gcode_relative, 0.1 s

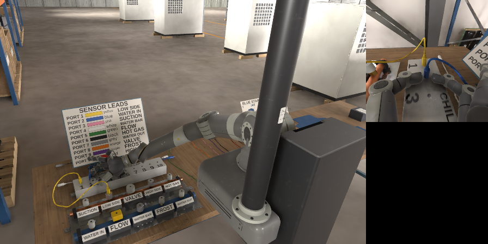R 716 387 68, 21 91 -37, 98 -22 0, 18, tips 0 -22 157, 30 122 159, 0 20 159, -30 124 158. Base. Camera -364 541 898, 76 -47 -45, -51 -86 3

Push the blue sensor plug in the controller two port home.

G91 G1 X0.0 Y1.7 Z0.7 A-0.4 B0.3 C0.0 S18.5
M100 (middle) 0.0 -0.1 1.1
